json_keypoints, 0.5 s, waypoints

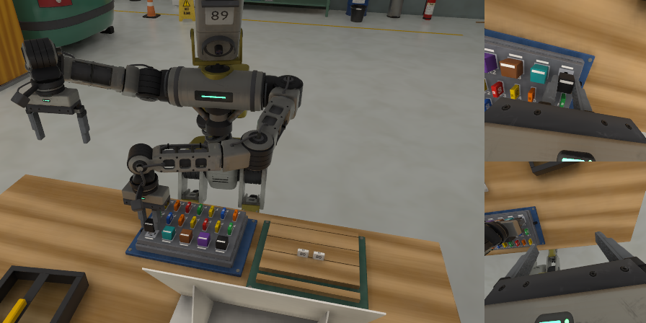R 400 -330 314, 0 0 -100, 0 -100 0, 110. L 432 -122 76, 0 0 -100, -11 -99 0, 27. Base. Camera 1177 208 790, -83 -9 -55, -12 99 1
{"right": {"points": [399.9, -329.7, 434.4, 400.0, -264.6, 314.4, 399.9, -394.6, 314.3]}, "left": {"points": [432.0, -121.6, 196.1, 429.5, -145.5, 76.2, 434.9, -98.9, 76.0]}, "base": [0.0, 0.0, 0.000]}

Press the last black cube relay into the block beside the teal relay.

{"right": {"points": [399.5, -329.6, 435.3, 399.6, -264.4, 315.4, 399.5, -394.4, 315.2]}, "left": {"points": [432.1, -121.4, 190.3, 431.1, -132.1, 70.3, 433.3, -111.9, 70.2]}}
